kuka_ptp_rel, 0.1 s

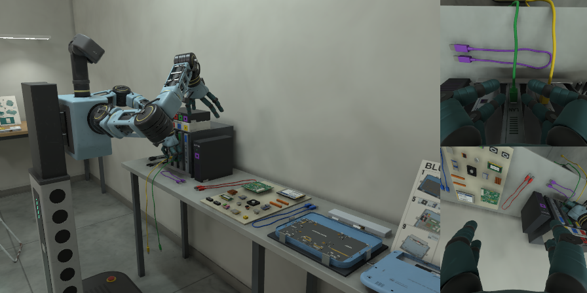R joints 134 88 -94 119 104 -93 -75, 419 -337 1136, 49 18 -85, -34 94 0, 112, tips 19 -66 131, 19 66 131, -19 66 131, -19 -66 131. L joints 100 17 -111 97 86 -69 -10, 478 19 845, 19 0 -98, 0 100 0, 37, tips 19 26 111, 19 -26 111, -19 -21 129, -19 21 130. Torso joints 633. Base. Camera -383 -1441 1324, 60 76 -24, 78 -62 -1

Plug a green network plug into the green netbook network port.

L: GRIP(36.5)
L: SET_middle({middle_x 0.0, middle_y 3.2, middle_z 0.7})
L: SET_ring({ring_x 0.0, ring_y -3.3, ring_z 0.6})
